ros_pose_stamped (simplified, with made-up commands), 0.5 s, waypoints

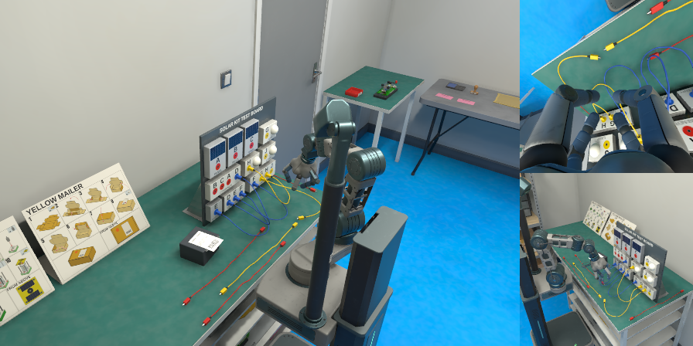R 314 -305 204, 33 -16 -93, 91 33 26, 40, tips 0 -29 157, 28 0 158, 0 31 157, -31 0 157. Base. Camera -444 1044 1214, 49 -69 -53, -80 -60 4
pose: {position: {x: 0.3138, y: -0.3054, z: 0.2036}, orientation: {x: 0.577, y: 0.795, z: 0.030, w: 0.184}}
gripper: {position: 0.0401}
thumb: {thumb_x: 0.0000, thumb_y: -0.0285, thumb_z: 0.1571}
index: {index_x: 0.0281, index_y: 0.0000, index_z: 0.1578}
middle: {middle_x: 0.0000, middle_y: 0.0306, middle_z: 0.1574}
ring: {ring_x: -0.0305, ring_y: 0.0000, ring_z: 0.1575}
base: {forward: 0.0000, left: 0.0000, turn_left: 0.000}

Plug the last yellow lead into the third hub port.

pose: {position: {x: 0.2936, y: -0.2799, z: 0.1360}, orientation: {x: 0.780, y: 0.622, z: -0.010, w: 0.069}}
gripper: {position: 0.0404}
thumb: {thumb_x: 0.0000, thumb_y: -0.0293, thumb_z: 0.1572}
index: {index_x: 0.0281, index_y: 0.0000, index_z: 0.1577}
middle: {middle_x: 0.0000, middle_y: 0.0310, middle_z: 0.1575}
ring: {ring_x: -0.0307, ring_y: 0.0000, ring_z: 0.1575}
